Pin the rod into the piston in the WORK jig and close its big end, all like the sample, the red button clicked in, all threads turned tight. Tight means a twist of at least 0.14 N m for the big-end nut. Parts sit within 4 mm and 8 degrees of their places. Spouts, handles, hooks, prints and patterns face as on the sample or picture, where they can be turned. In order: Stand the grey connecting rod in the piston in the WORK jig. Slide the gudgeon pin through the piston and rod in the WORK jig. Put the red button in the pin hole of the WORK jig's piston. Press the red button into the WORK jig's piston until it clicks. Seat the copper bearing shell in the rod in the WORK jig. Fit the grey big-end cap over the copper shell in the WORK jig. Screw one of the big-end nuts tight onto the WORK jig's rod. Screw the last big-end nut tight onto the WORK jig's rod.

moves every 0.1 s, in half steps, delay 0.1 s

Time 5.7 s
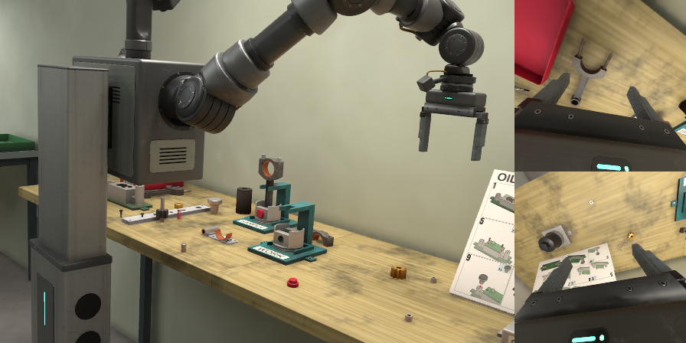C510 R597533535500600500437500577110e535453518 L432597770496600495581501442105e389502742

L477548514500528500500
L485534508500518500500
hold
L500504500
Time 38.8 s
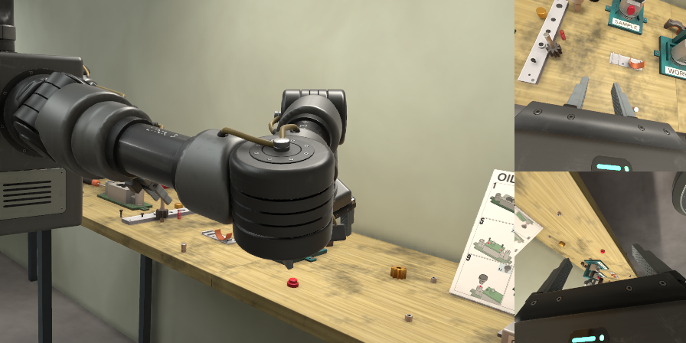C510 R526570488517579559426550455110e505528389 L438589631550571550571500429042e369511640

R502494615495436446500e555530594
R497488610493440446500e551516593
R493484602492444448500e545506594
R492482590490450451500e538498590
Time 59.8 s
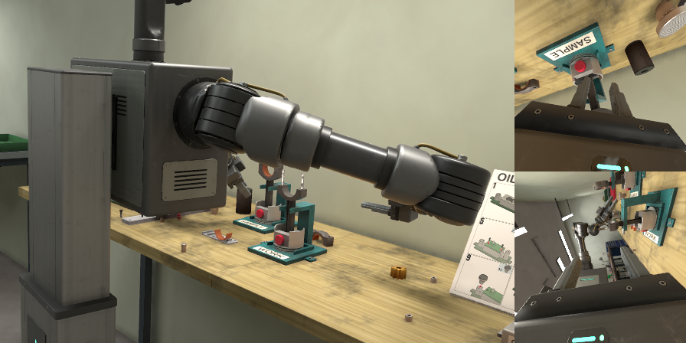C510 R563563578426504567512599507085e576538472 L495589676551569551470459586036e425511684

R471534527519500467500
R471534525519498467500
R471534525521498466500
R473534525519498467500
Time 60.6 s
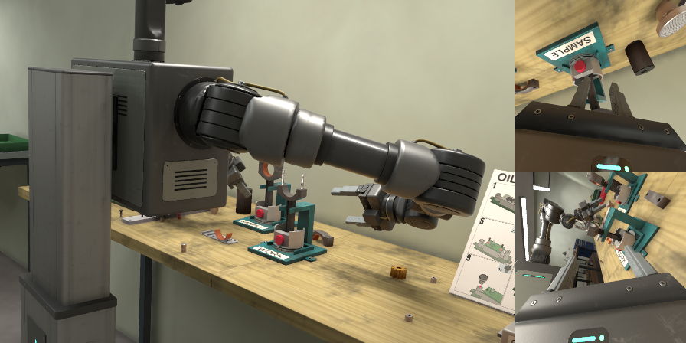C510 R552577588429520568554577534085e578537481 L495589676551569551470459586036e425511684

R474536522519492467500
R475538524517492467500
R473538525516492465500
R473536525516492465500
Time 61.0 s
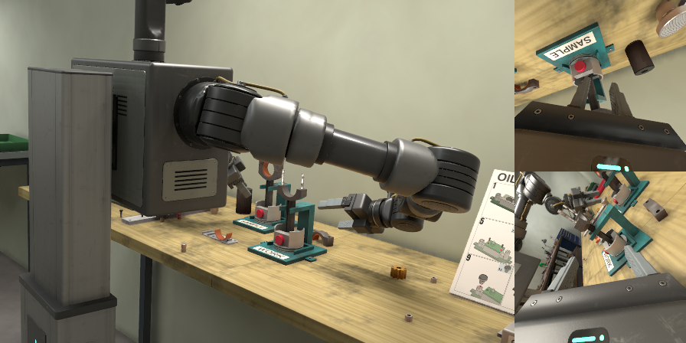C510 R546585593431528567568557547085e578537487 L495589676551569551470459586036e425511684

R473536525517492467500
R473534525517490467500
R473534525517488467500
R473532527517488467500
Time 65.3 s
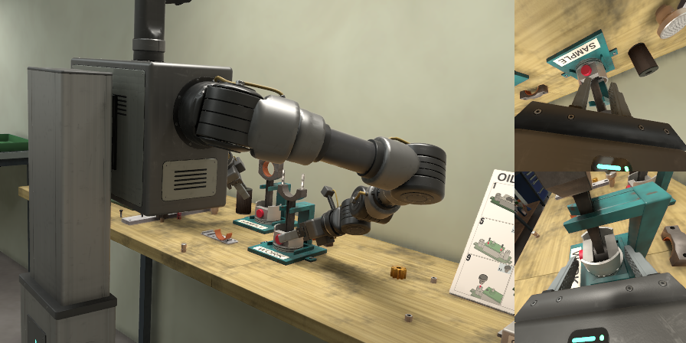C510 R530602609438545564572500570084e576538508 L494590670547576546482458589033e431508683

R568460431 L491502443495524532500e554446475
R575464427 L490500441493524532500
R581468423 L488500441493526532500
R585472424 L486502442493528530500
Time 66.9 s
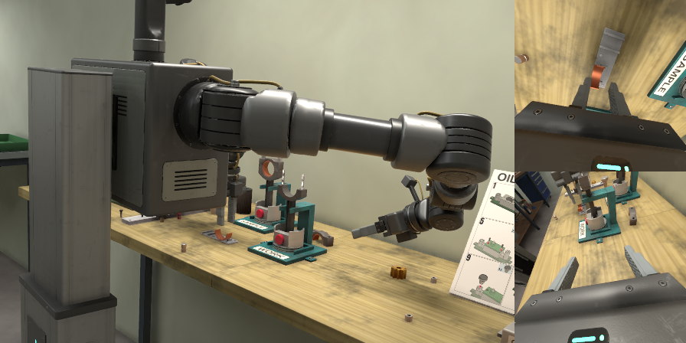C510 R567588575438545564572500570084e580523478 L482605632500600501568499574033e450507675

hold
hold
L500500500
hold
L500504500
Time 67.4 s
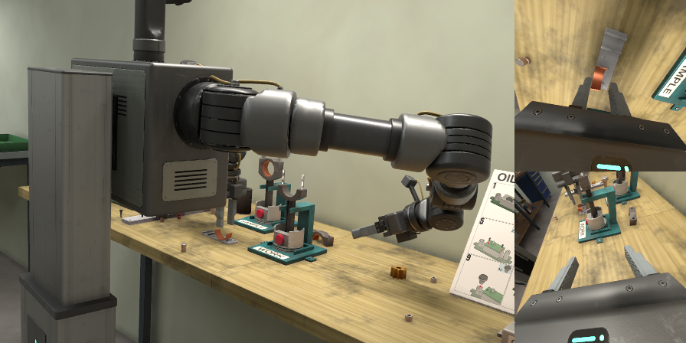C510 R567588575438545564572500570084e580523478 L481605632499600500568501573033e450507675

L498510499500502500500
L496520499
L496532499500502498500
L496538499500502498500
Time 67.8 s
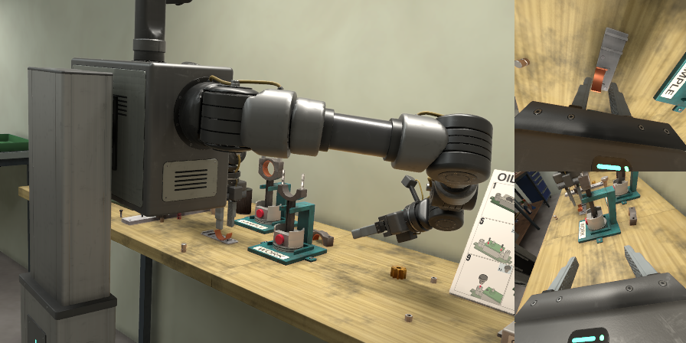C510 R567588575438545564572500570084e580523478 L481608632499600500569500572033e450510675

L498536499
L498528499
L500518500
L500510500
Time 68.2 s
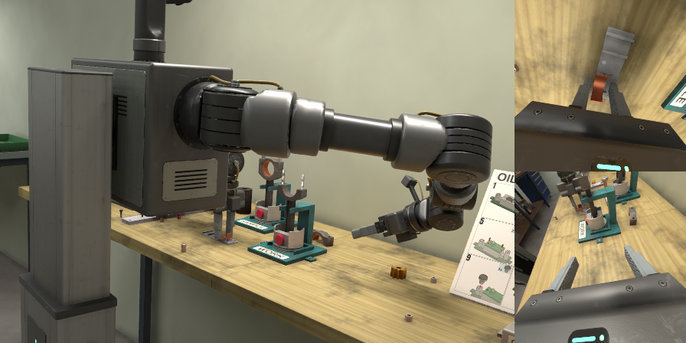C510 R567588575438545564572500570084e580523478 L480615632500600500570500572033e450516675

hold
L500502500500502500483
hold
L500502500500500500500
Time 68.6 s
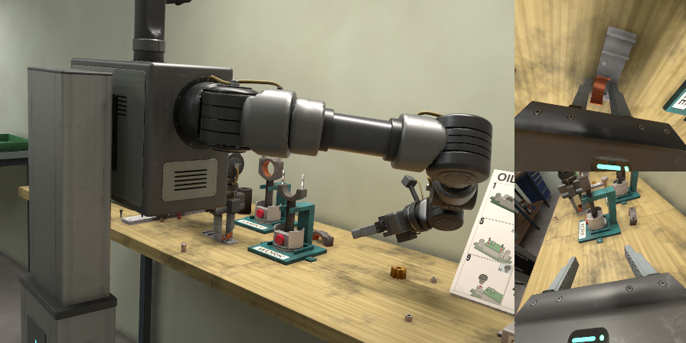C510 R567588575438545564572500570084e580523478 L481615632500600500570500571025e450516675

hold
hold
hold
L500494500
L500482500
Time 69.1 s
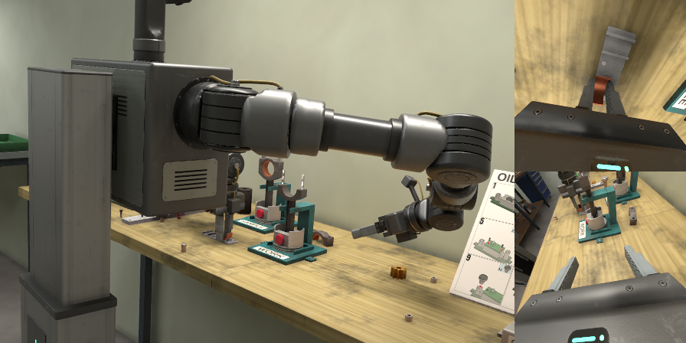C510 R567588575438545564572500570084e580523478 L481615632500600500570500572020e450516675

L503458497
L507436494e504444493
L516416490e507426488
L523404484500502502500e507420486
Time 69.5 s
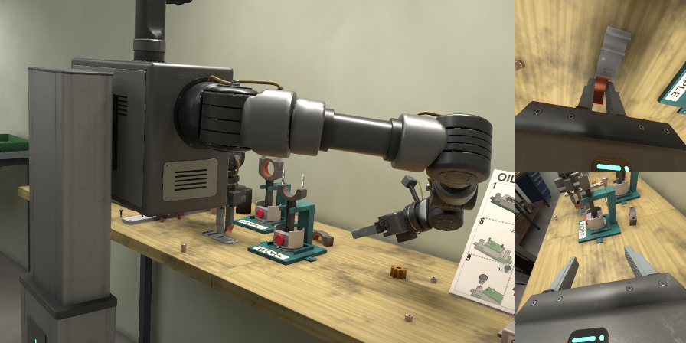C510 R567588575438545564572500570084e580523478 L482606631500600500570500572020e451505674

Re500494502 L526398481e508418480
L528396481e505416476
R500498500 L528394481500502500500e500416473
L528394481e497420472
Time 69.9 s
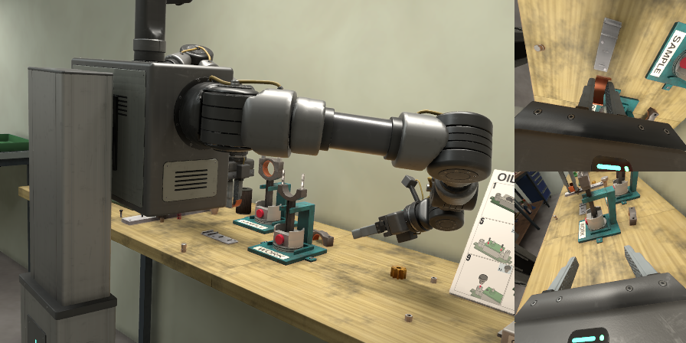C510 R567588575438545564572500570084e580522478 L487585628500600500571500571020e452489669

L534396480e498422467
L542402480e502412454
L557414478e512420446
L570426475500502500500e526442443
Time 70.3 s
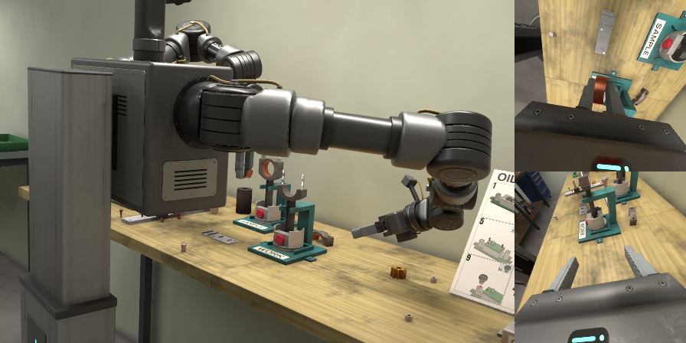C510 R567588575438545564572500570084e580522478 L495564624500600500571500570020e452471661

L584446474e544470442
L594464474e558484439
L596490473e566502439
L591510475e566514441
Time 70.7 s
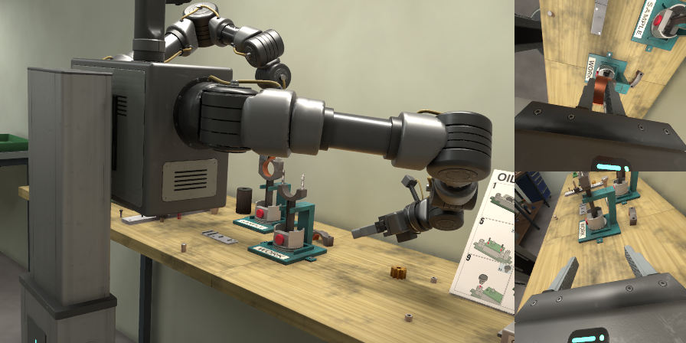C510 R567587575438545564572500570084e580522478 L512554619499600500572500570020e463467648

L572530481
L547536489
L521534495
L506522499
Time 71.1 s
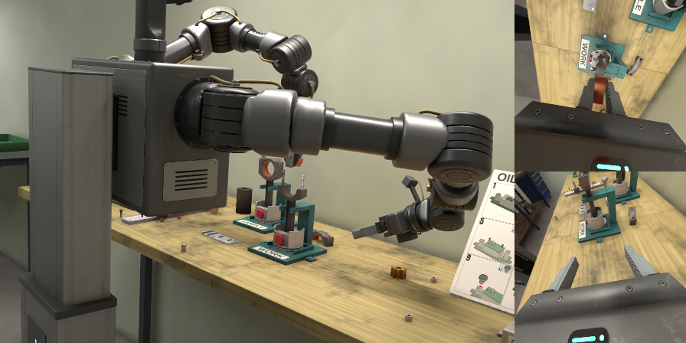C510 R567588575438545564572500570084e580522478 L526559615500600500572500570020e473473642

hold
hold
hold
L498510500
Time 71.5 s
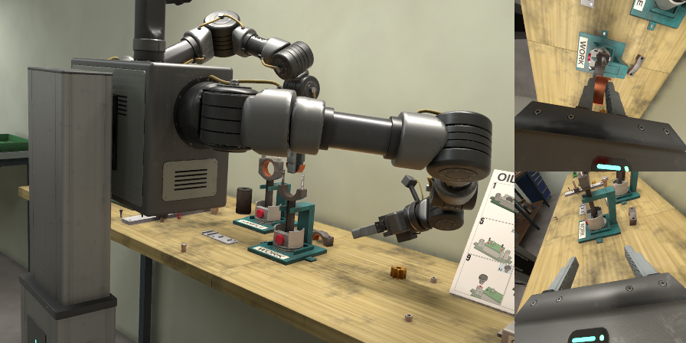C510 R567588575438545564572500570084e580522478 L526561615500600500572500570020e473473642

L497522503
L495538503
L495550503500502500500
L496556501
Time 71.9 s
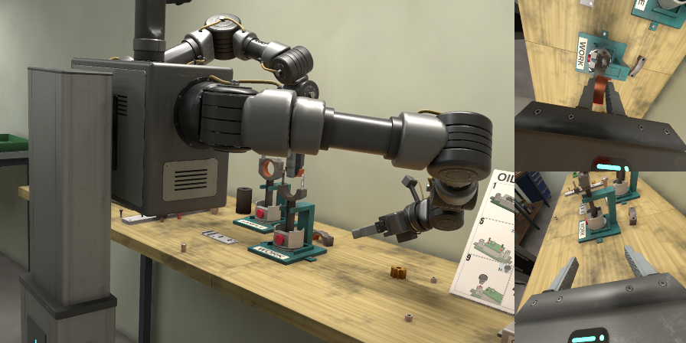C510 R567588575438545564572500570084e580522478 L525567615500600500572500570020e474478644

L498550500
L500538498
L500528498
L498522500
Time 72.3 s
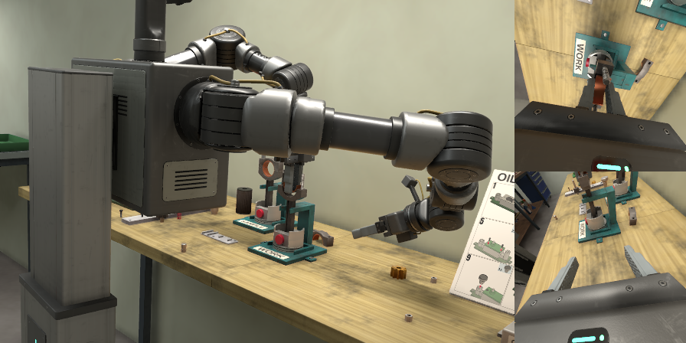C510 R567588575438545564572500570084e580522478 L525575615500600500572500569020e476483645

L498524500
hold
L500520502
hold
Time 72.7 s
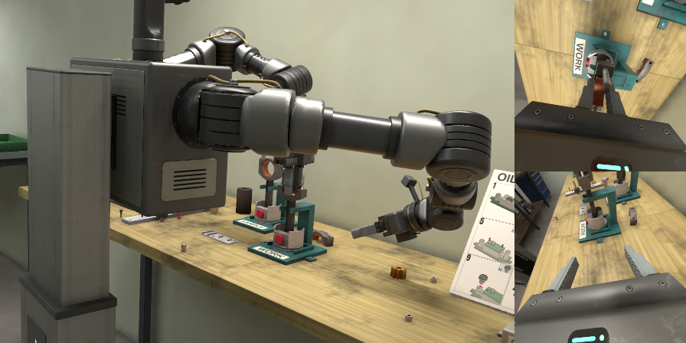C510 R567588575438545564572500570084e580522478 L525576615501600501572499569021e476484645

hold
L498508500e501496496
L498502500500500502510
L498500500500500502506
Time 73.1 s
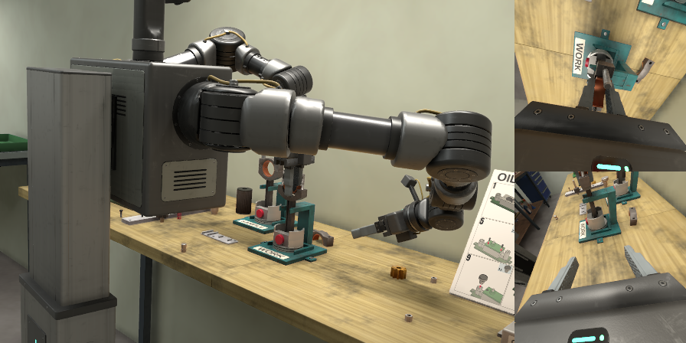C510 R567588575438545564572500570084e580522478 L525577615500600501572499569020e476483644

hold
hold
hold
L500494500
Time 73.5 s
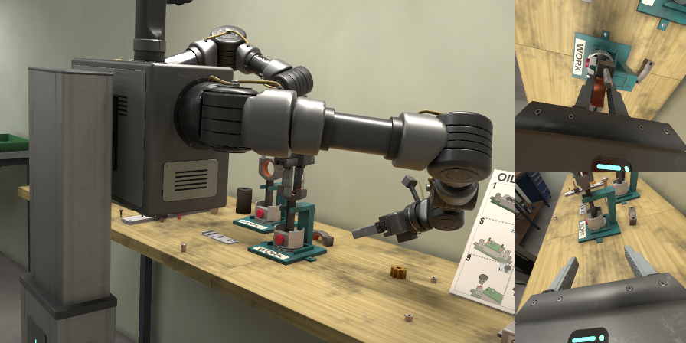C510 R567588575438545564572500570084e580522478 L525577615500600501572500569026e477483644

L500488502
L500484500
L498486500
L498492500
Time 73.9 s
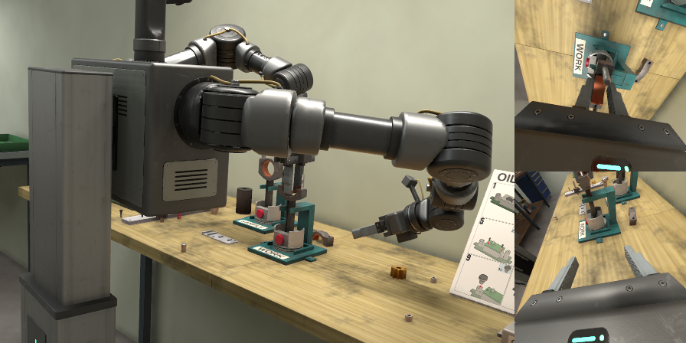C510 R567588575438545564572500570084e580522478 L525574615500600501572500569026e476481644

hold
hold
L500500500500500500474
hold
hold
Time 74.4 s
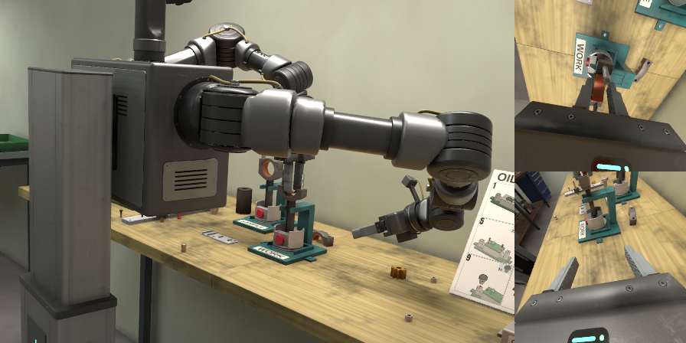C510 R567588575438545564572500570084e580522478 L525574615500600501572500569019e476481644

hold
hold
L500504500
L500508500
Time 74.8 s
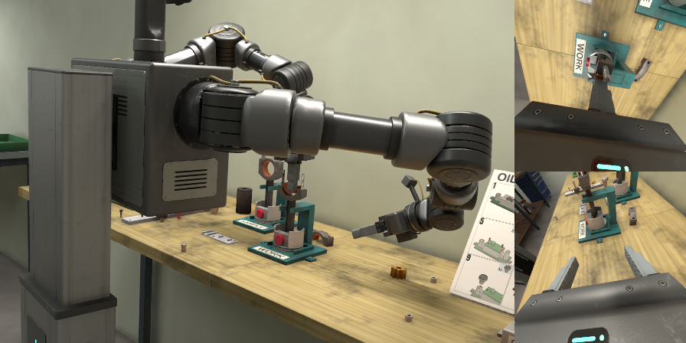C510 R567588575438545564572500570084e580522478 L525574615500600501572500569000e476481644

L500514500
L498520500
L498530500
L499536502
